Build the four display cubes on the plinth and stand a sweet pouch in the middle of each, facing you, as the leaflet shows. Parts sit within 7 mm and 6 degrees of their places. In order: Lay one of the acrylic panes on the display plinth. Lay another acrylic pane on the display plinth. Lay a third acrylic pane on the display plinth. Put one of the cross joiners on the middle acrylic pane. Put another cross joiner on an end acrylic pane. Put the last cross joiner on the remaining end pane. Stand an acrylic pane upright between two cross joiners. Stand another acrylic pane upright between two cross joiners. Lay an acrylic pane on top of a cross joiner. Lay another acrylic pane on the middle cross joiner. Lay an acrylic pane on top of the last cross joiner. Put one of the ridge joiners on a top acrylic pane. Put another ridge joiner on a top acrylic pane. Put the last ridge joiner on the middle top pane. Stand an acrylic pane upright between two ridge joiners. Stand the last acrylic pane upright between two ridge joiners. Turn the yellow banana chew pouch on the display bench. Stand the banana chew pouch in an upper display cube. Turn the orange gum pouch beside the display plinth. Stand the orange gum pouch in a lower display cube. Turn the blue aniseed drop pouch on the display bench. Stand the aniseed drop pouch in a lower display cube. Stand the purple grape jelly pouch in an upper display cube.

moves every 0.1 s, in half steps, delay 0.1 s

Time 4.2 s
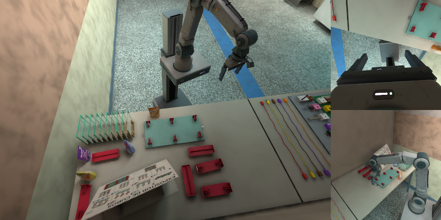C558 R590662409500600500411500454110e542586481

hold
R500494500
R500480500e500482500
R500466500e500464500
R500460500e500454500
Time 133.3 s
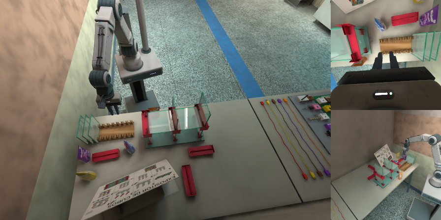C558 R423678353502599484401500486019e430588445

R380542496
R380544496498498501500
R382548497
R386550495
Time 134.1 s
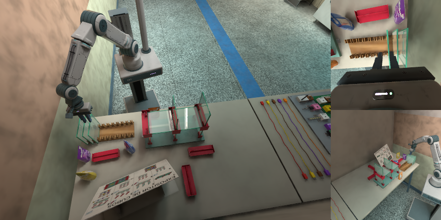C558 R381698352503599483401500486019e411598433

R497526499
hold
R500500500
hold
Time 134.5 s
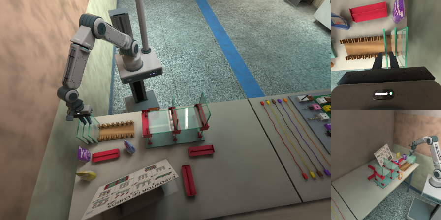C558 R381701352502598483401500486019e410600432

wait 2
R502514499
R500530500
R500542500
R500542500
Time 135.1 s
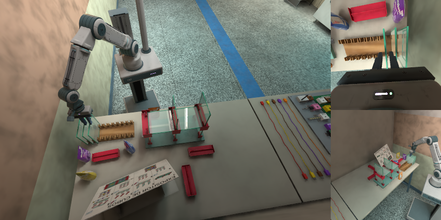C558 R381704352502598483401500486019e410601431

R500536500
R500528500
R501516502
hold
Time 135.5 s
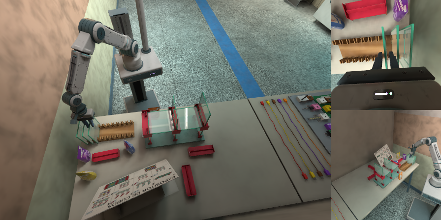C558 R381712352502599483401500486019e408604428

hold
R500500500502500499480
hold
hold
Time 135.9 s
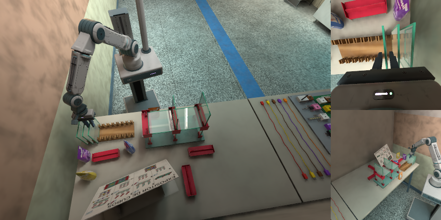C558 R381713352503599484401500486003e408604428

hold
hold
hold
R500474500
R500446500
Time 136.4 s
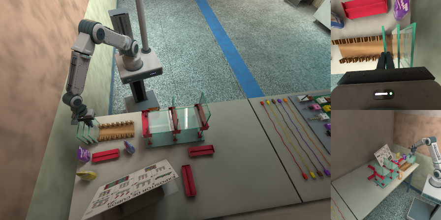C558 R381711352503599484401501486003e408603428

R502420499
R507414500
R532408500
R559408498
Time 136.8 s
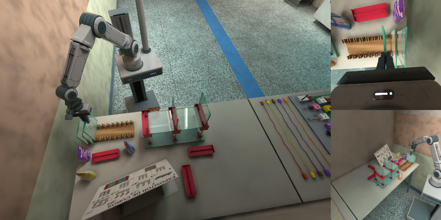C558 R383694352503599484401500486003e412597434

R585412499
R599422500
R608430499
R613436499
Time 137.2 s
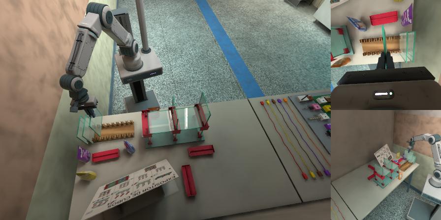C558 R400679352502599484401500486003e419592440

R616442497
R619448498
R622452498
R624454497
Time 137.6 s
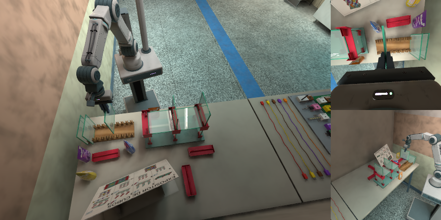C558 R428666351502599484401500486003e431587446

R624458497
R624464497
R625472499
R620480499500502500500
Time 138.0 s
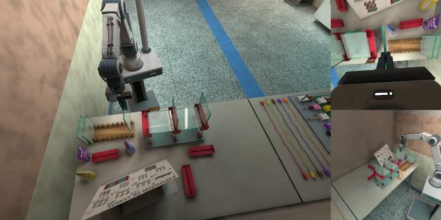C558 R453659351502599484401500486003e439587447

R598494498
R571508498
R537524499
R513532499
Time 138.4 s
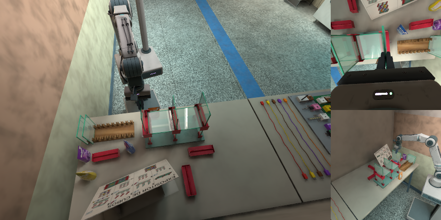C558 R469659351502599484401500487003e444589445

R502524499
R500510500
hold
hold
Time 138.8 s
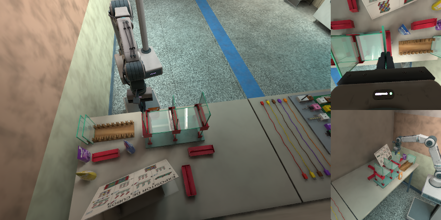C558 R470663351502599484401500487003e445590444

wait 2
R499502503
R500504504
R499506503
R501506502
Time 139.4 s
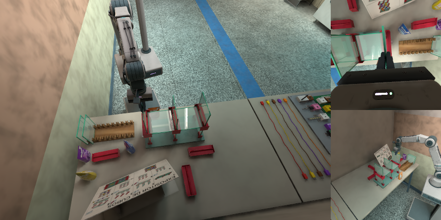C558 R469664351502599484401500487003e445590444

R500508500500498500500
R500510500
R500512500
R500512500
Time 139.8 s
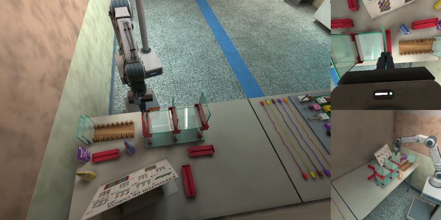C558 R470666351502599484401500486003e445590444

R500512500
R500510500
R500510500
R500510500
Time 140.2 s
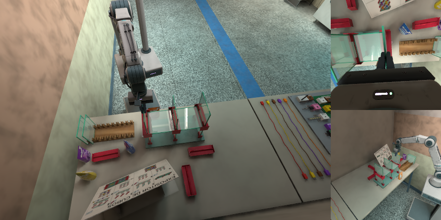C558 R470668351502599484401500486003e445590444

R500512500
R498512501
R498510501
hold
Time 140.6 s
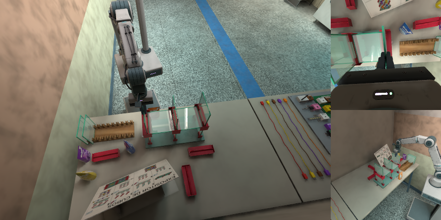C558 R469671351502599484401500486003e445591443

R500500500
hold
hold
R500502500500500500516
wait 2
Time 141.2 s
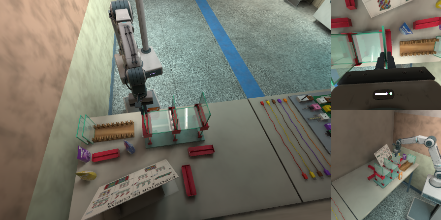C558 R469671351502599484401500486019e445591443

hold
R500494500
R500472500
R500446500
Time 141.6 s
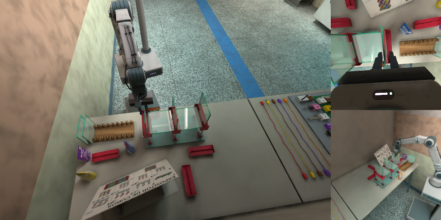C558 R469671351502599484401500486019e445591443

R499422503
R499412503500500500540
R500420500500500500540
R500440500500500500540
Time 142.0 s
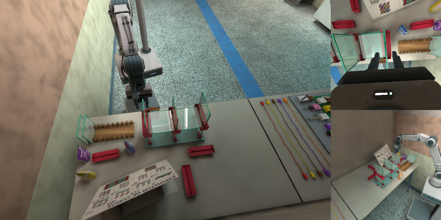C558 R469653352502599483401500486060e444589446

R500470500500500500522
R500490500
hold
hold
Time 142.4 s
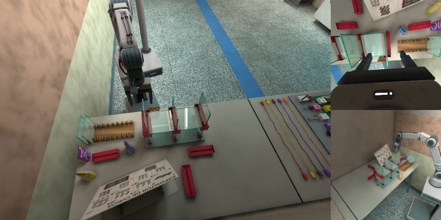C558 R470649352502599483401500486082e444589446

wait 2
B501500501
B506500508
B515500522
B525501538
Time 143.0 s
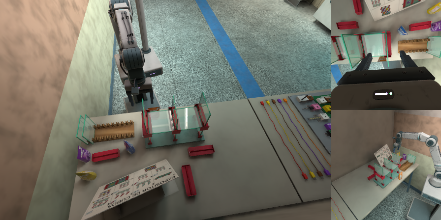C558 R474649351503599483401500483082e447589444

R505502497 B535501550
R504502500 B542502558
B548503566
R503500501 B551503573
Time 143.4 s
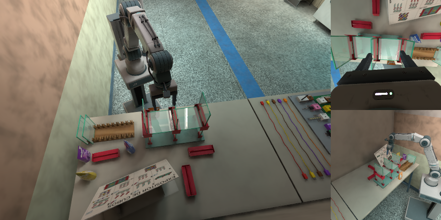C558 R502649347505599484405500469082e459589437

B552503575
B551503574
B548503571
B543503563
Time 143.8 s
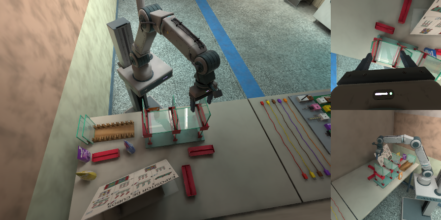C558 R549649348509599486415500447082e488589425

B535502552
B527501539
R496498500 B517501523
B508500511
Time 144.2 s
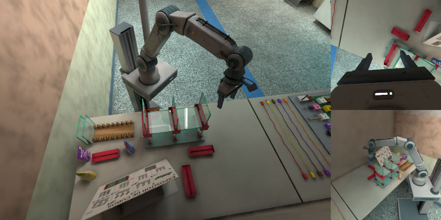C558 R572649354510599487422500438082e501589423

R496500498 B508500509
B519501517
B535501529
B548502536
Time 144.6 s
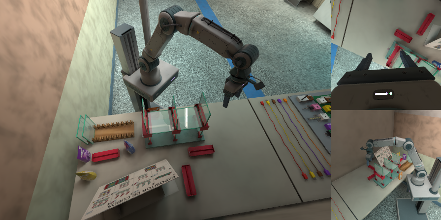C558 R579648355511599487424500435082e506589421

R504502500 B557502541
B562503546
B563503547
B561503546
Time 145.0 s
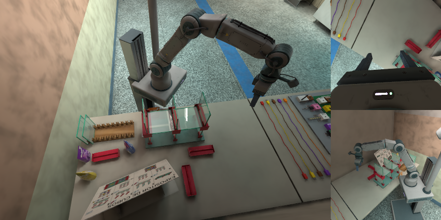C558 R612649357513599489433500426082e529589414

B555502540
B545502533
B532501524
B517501513
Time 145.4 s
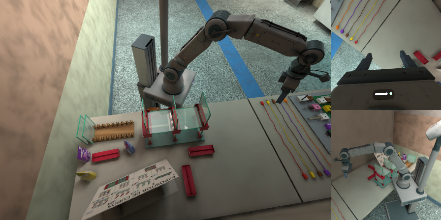C558 R642649363513599490442500418082e553589410

R495496499
hold
hold
hold
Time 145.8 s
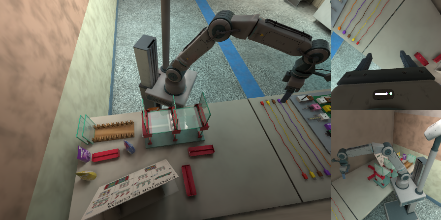C558 R643649363514599490443500418082e558589410

hold
hold
hold
hold
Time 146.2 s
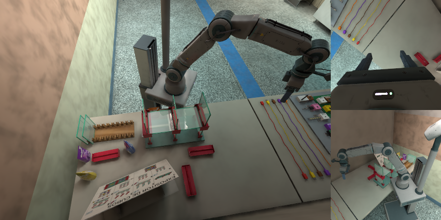C558 R644649364514599490443500418082e558589410

hold
hold
R485496490
R468498477
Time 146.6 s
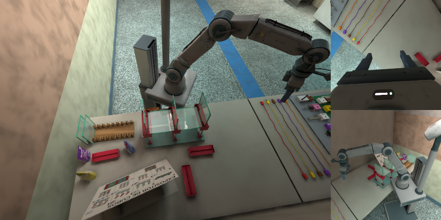C558 R644649364514599490443500418082e558589410

R443510457
R426528444
R412542433
R406548430
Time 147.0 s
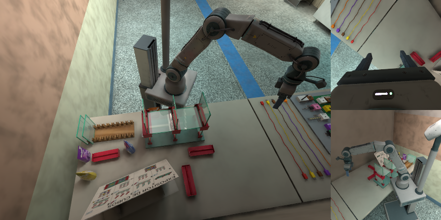C558 R629653353514599490443500418082e549585409

R403554429
R404556431
R407558432
R409558431
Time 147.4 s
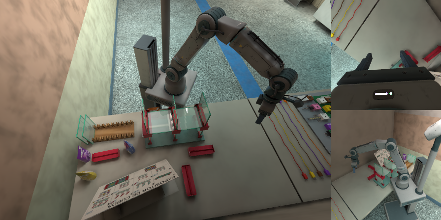C558 R610665338514599491443500418082e543584405

R409560431
R409560431
R407562432
R408562433
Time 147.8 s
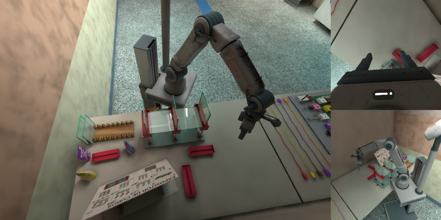C558 R593676325514599491443500418082e541584400

R410564432498506501500
R411564431496514500500
R410564430493526500500
R409564431490536499500
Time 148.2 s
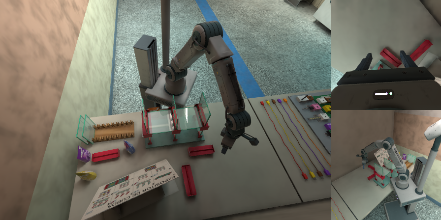C558 R572691309513598487435499424082e538589388

R409566431488544495500
R410566430485548495500
R410568430484550493500
R412568429486550492500
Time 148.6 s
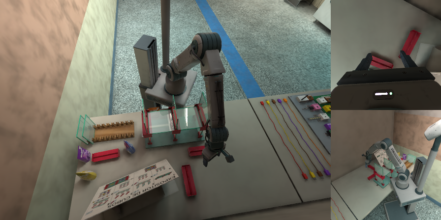C558 R555703296511596476416495445082e537593381

R413570430485546490500
R417572433485542490500
R427570446488534491500
R442564455490524492500
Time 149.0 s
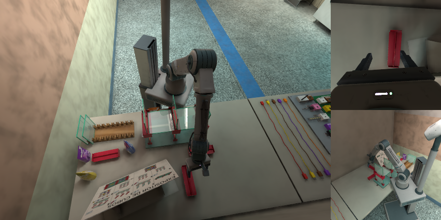C558 R538718282507593464403498476082e533601368

R466554474494514494500
R486544487
R499526498498502501500
hold
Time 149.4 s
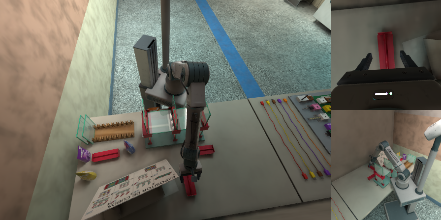C558 R531729277506591460401500485082e527609359

hold
R500500500
hold
hold
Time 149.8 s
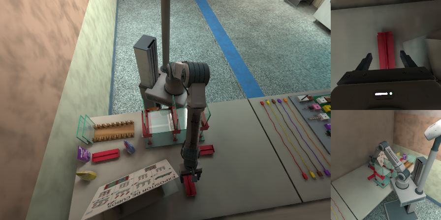C558 R531729277506591460401500485082e528610359

hold
R499516503502500499500
R499534505
R498544504
R498544501
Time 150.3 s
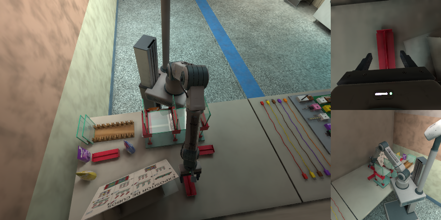C558 R531734278506592460401500485082e527611357

R500538500
R502530499
R500516500
hold
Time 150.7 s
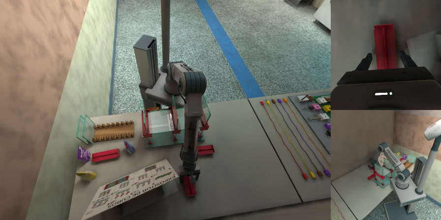C558 R531741278506592460401500485082e525617353

hold
R500500500500500500460
R500500500500500500460
R500500500500500500460
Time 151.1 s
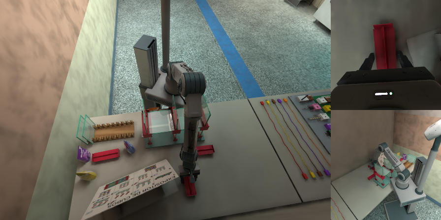C558 R531742278506592460401500485055e525617353

R501500502500500500490
R501500502500500500490
R500500500500500500490
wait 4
R500476500
R503454501502500499500
